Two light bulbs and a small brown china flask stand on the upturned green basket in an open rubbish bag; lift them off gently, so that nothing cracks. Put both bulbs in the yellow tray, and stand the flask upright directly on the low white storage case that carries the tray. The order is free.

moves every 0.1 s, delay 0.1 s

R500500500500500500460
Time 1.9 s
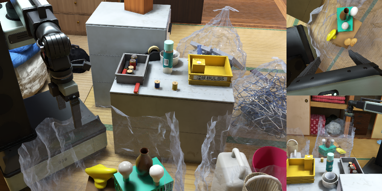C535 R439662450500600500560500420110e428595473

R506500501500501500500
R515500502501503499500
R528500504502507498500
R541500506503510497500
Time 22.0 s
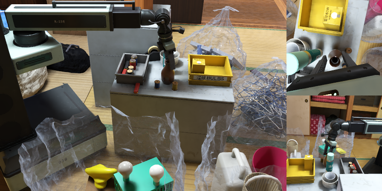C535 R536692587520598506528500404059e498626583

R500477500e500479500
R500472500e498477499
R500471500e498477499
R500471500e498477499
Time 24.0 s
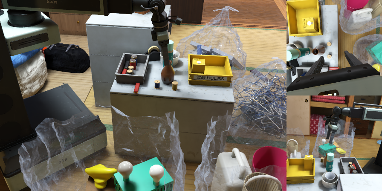C535 R526668558516599502505501400081e490602561

R481501445499513503500
R481501446499513503500
R481501446500512502500
R481500446500512502500
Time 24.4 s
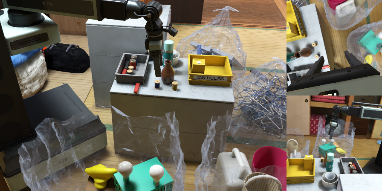C535 R518669534513599499486501401081e486602543

R481500446500513503500
R481500447499513503500
R481501446500512503500
R481501446500512502500
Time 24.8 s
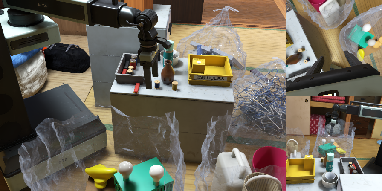C535 R510669511509600498468501405081e481602525

R482501446500513502500
R481500447500513503500
R481500446500512503500
R481500446500512502500
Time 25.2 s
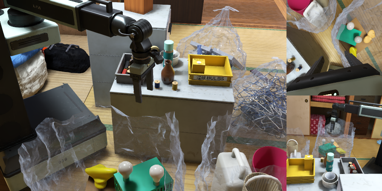C535 R502669489505600498451501413081e478602505

R481500447501513502500
R481500447501513502500
R482500448501512502500
R484500453500511502500
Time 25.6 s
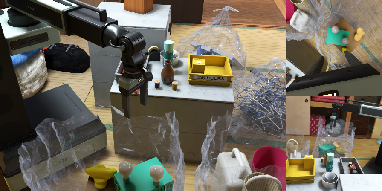C535 R493669466502600499436501424081e474602484

R486500461500509502500
R490500472500507501500
R493500481500505501500
R497500490
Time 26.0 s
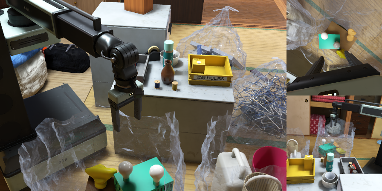C535 R488669449500600500426500433081e471602468

hold
hold
hold
R500501500
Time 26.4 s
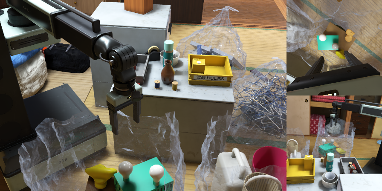C535 R487669446499600500424500435081e471602465

R500505500e499506500
R500512500e499512500
R500518500e499518500
R500524500e499521500
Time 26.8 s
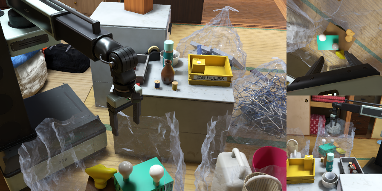C535 R487671446499600500424500434081e471604465

R500528500e499522500
R500530500e499523500
R500528500e499523500
R500529500e499522500
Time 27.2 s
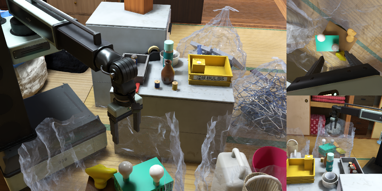C535 R487681446500600500424500434081e471614465

R500528500e499522500
R500529500e499522500
R500529501e499522500
R500529501e500522500
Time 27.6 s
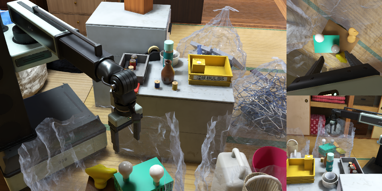C535 R487691446500600500424500434081e471624465

R501529500e500523500
R500530500e500522499
R500529500e499523500
R500529500e499523500
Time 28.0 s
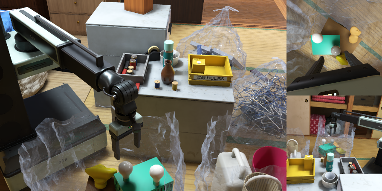C535 R487701446500600500424500434081e471634465

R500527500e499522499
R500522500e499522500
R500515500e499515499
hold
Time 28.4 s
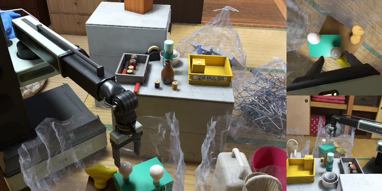C535 R487711446500600500424500434081e471644465

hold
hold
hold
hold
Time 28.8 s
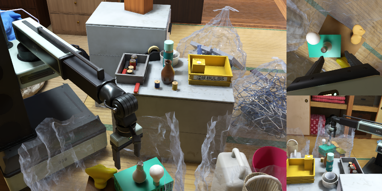C535 R487712446500600500424500434081e471645465

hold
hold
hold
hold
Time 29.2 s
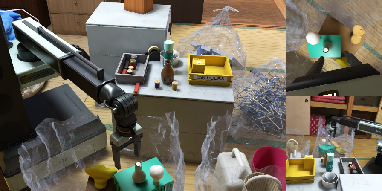C535 R487712446500600500424500434081e471645465

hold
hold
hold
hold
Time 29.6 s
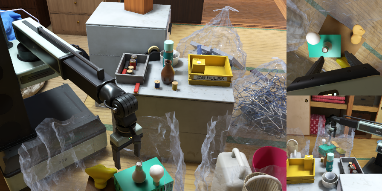C535 R487712446500600500424500434081e471645465

R504500500500496499497
R509500500500491499500
R513500499500487500500
R516500499500484500500
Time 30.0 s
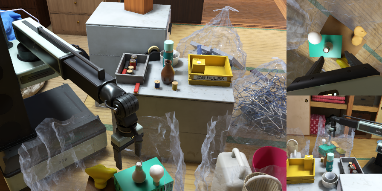C535 R488712446500600500429500430079e472645465

R517500499500483500497
R517500500500483500500
R513500500500486500497
R509500500500491499500
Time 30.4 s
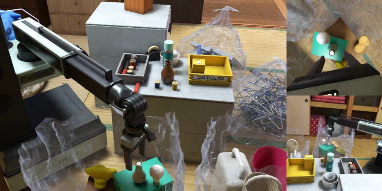C535 R495712446500600500448500415075e479645464

R505500500500495499497
hold
R500500500500500500497
hold
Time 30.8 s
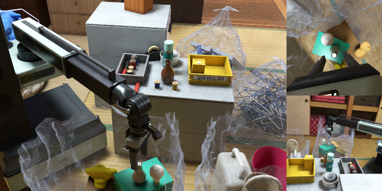C535 R498712446500600501456501410069e481645464

hold
R500505499e500505500
R500513499e500514500
R500521500e500520501
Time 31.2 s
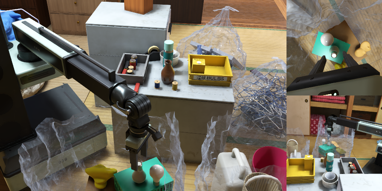C535 R498714446500600501455501411066e481646464

R500524500e500523501
R500521500e500521501
R500514500e500514501
hold
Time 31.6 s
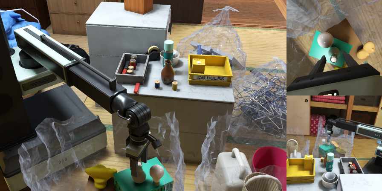C535 R498723446500600501455501411066e481655464

hold
hold
R500499500
hold
R500500500500500500497
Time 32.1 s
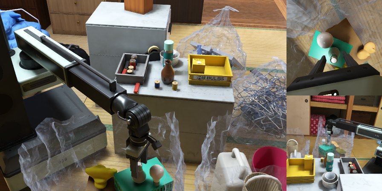C535 R498723446500600501455501411066e481656464

R500500501500500500496
R501500501
hold
R500500500500500500497
hold
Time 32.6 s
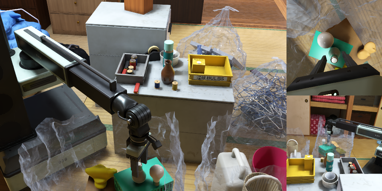C535 R498723446500600501455501411062e481656464

R500500500500500500497
hold
R500500500500500500497
hold
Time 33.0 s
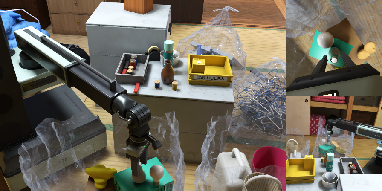C535 R498723446500600501455501411056e481656464

R500500500500500500497
hold
R500500500500500500497
hold
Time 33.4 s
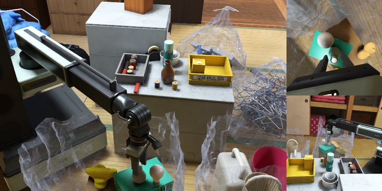C535 R498723446500600501455501411050e481656464

R500500500500500500497
hold
R500500500500500500497
hold
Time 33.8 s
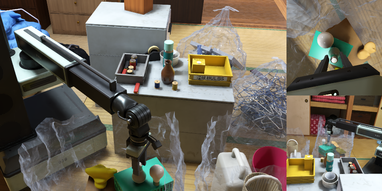C535 R498723446500600501455501411044e481656464

R500500500500500500497
hold
R500500500500500500497
hold
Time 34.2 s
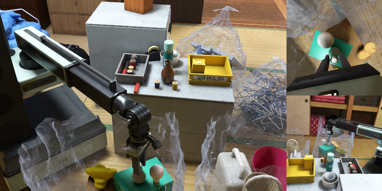C535 R498723446500600501455501411038e481656464

R500500500500500500497
hold
R500500500500500500497
hold
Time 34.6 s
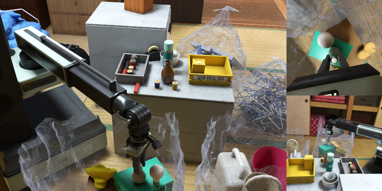C535 R498723446500600501455501411032e481656464

R500500500500500500497
hold
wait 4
R500499500
R500496500e500496501
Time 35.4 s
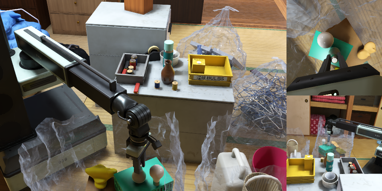C535 R498723446500600501455501411027e481656464

R500491500e500491501
R500486500e500486501
R500481500e500482501
R500477500e500479501
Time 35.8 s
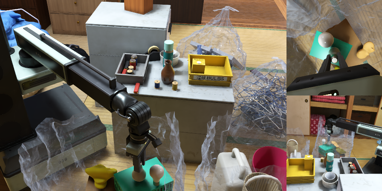C535 R498720446500600501455501411027e481653464

R500473500e500477501
R500471500e500477501
R500471500e500477501
R500470500e500478501
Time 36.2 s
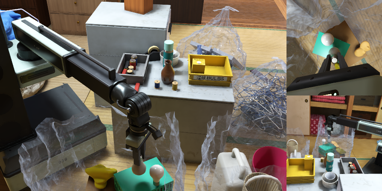C535 R498710446500600501455501411027e481643464

R500471500e500478501
R500471500e500478501
R500470500e500478501
R500470500e500478501
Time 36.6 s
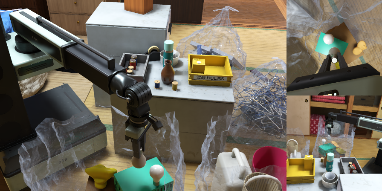C535 R498700446500600501455501411027e481633464

R500470500e500477501
R500470500e500477501
R500470500e500477501
R500471500e500478501
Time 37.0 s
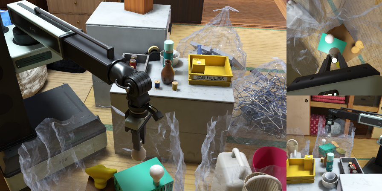C535 R498690446500600501455501411027e481623464

R500470500e500478501
R500471500e500477501
R500471500e500478501
R500471500e500478501
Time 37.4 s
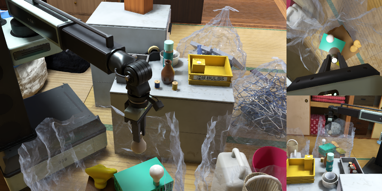C535 R498680446500600501455501411027e481613464

R500471500e500477501
R500471500e500478501
R500472500e500478501
R500474500e500477501
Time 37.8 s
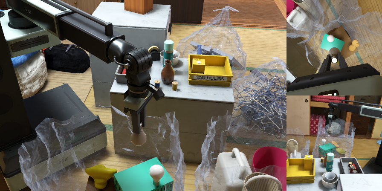C535 R498670446500600501455501411027e481603464

R500479500e500479501
R500486500e500486501
R500493500e500493501
hold
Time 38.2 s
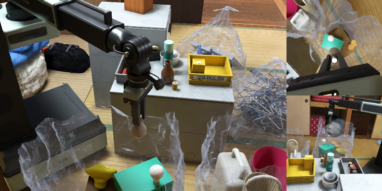C535 R498662446500600501455501411027e481595464

hold
hold
R497500509499498500500
R493500519499497500500
R490500532499495500500
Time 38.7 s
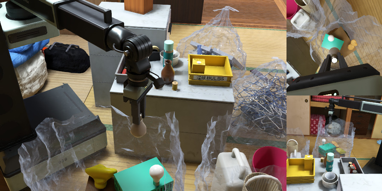C535 R497661447500600500456500410027e480594466

R489500542500493500500
R491500551500491501500
R494500555501491501500
R498500556501491500500
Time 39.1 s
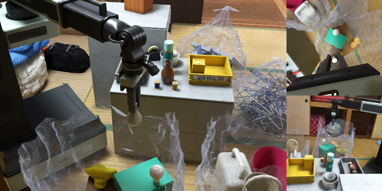C535 R493661464500600499465499406027e475594482

R502500556501491500500
R507500556501491500500
R511500555501491500500
R515500555501491500500
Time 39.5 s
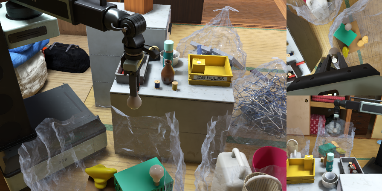C535 R494661488500600499478499402027e474594504

R518500554500491500500
R521500553500491500500
R523500552501491500500
R525500550501490500500
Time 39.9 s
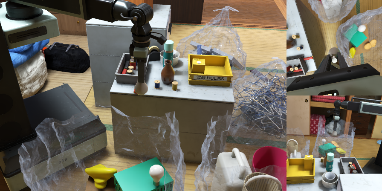C535 R501661511500600499491499400027e479594524

R527500549501490500500
R529500549501491500500
R531500548501491500500
R533500546501491499500
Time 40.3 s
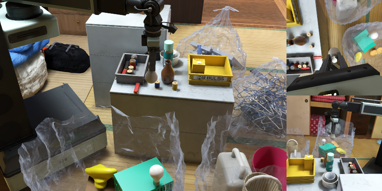C535 R512661532500600499505499400027e489594541

R534500545501491499500
R534500545501491500500
R535500544501491500500
R537500543501491499500
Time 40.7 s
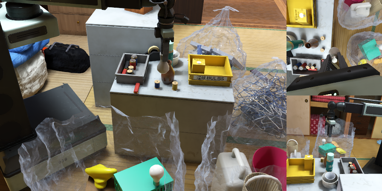C535 R526661552500600499519499402027e502594557

R538500543501491499500
R538500542500491499500
R538500541500491500500
R539500541501490500500
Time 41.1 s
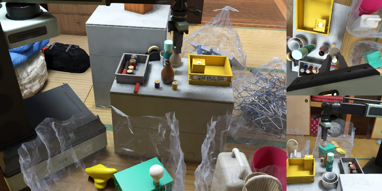C535 R542661570500600499531499405027e517594573

R540500540501490499500
R540500539501491499500
R541500539500491499500
R542500539500491499500
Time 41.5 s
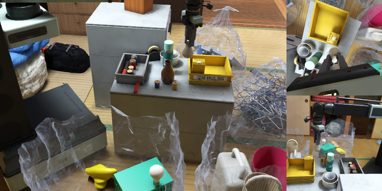C535 R559661587500600500544500410027e534594587

R541500538501491499500
R536500533501492500500
R531500528500493500500
R523500519500495499500
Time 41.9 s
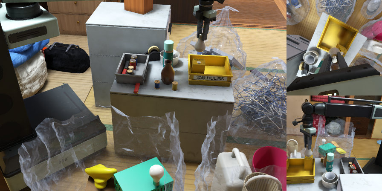C535 R576661603500600500556500417027e551594601

R515500513501497499500
R507500506
R503500502
hold
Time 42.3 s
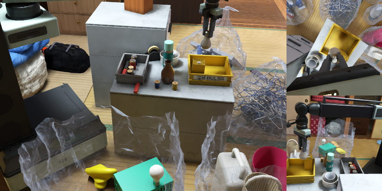C535 R583661609500600500560500420027e558594606

hold
R500502500
R500506500e499507501
R500513500e499513501
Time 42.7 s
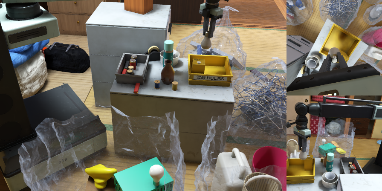C535 R583662609500600500560500420027e558594606

R499519499e499519500
R500525500e500522500
R500530500e500523501
R500528500e500523501
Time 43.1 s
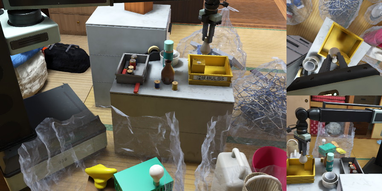C535 R583670609500600500560500420027e558602606

R500529500e500523500
R500529500e500522500
R500530500e500522500
R500529500e500522500
